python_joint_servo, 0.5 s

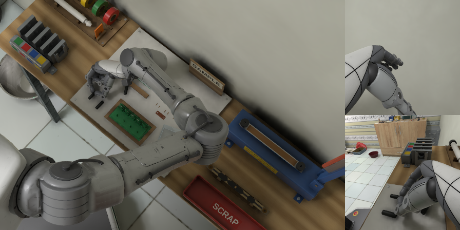R joints 50 41 -77 94 114 -47 -25, 445 -42 16, -61 16 -78, 26 97 0, 0, tips 18 42 123, 19 60 124, 7 47 73, -11 44 65. L joints 74 53 -2 139 -120 88 -65, 442 55 699, 36 -89 -28, -91 -26 -33, 104, tips 9 10 133, 25 -112 135, 7 -113 135, -11 -113 131. Torso joints 879. Camera -13 -516 1665, 29 13 -95, 44 -90 1
right.servo_j([0.872, 0.713, -1.342, 1.647, 1.991, -0.825, -0.439])
right.gripper.move(0.000)
right.move_thumb(0.018, 0.042, 0.123)
right.move_index(0.019, 0.060, 0.124)
right.move_middle(0.007, 0.047, 0.073)
right.move_ring(-0.011, 0.044, 0.065)
left.servo_j([1.284, 0.925, -0.033, 2.432, -2.096, 1.539, -1.126])
left.gripper.move(0.104)
left.move_thumb(0.009, 0.010, 0.133)
left.move_index(0.025, -0.112, 0.135)
left.move_middle(0.007, -0.113, 0.135)
left.move_ring(-0.011, -0.113, 0.131)
torso.move(0.879)

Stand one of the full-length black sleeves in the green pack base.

right.servo_j([0.888, 0.737, -1.336, 1.691, 1.988, -0.825, -0.404])
right.move_thumb(0.018, 0.046, 0.121)
right.move_index(0.019, 0.057, 0.122)
right.move_middle(0.007, 0.048, 0.073)
right.move_ring(-0.011, 0.044, 0.064)
